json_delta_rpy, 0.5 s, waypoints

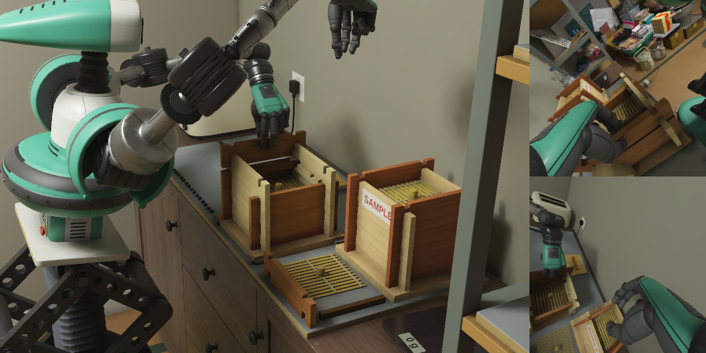R 497 -248 496, 0 1 -100, 82 57 0, 31, tips 15 24 124, 24 70 125, 6 69 125, -10 40 66, -21 39 59. L 451 15 216, -2 0 -100, 6 100 -1, 8, tips 15 -32 124, 22 -55 126, 5 -55 125, -10 -40 66, -21 -39 59. Base. Camera -234 -1419 842, 39 82 -41, 90 -43 0

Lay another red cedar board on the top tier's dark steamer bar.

{"right": {"position": {"x": -0.1, "y": -0.1, "z": 0.0}, "thumb": {"thumb_x": 0.1, "thumb_y": -0.1, "thumb_z": 0.0}, "index": {"index_x": 0.0, "index_y": 0.1, "index_z": 0.0}, "middle": {"middle_x": 0.0, "middle_y": 0.2, "middle_z": 0.1}, "ring": {"ring_x": -0.1, "ring_y": 0.1, "ring_z": -0.6}, "little": {"little_x": 0.4, "little_y": 0.0, "little_z": 0.0}}, "left": {"position": {"x": 0.4, "y": -0.1, "z": -8.6}, "grip": 0.09, "thumb": {"thumb_x": 0.0, "thumb_y": 1.2, "thumb_z": 0.1}, "index": {"index_x": -0.2, "index_y": -1.2, "index_z": 0.1}, "middle": {"middle_x": 0.0, "middle_y": -1.2, "middle_z": 0.0}, "ring": {"ring_x": -0.1, "ring_y": -0.2, "ring_z": 0.0}, "little": {"little_x": 0.3, "little_y": 0.0, "little_z": 0.1}}, "base": {"forward": -0.1, "left": 0.0, "turn_left": 0.0}}
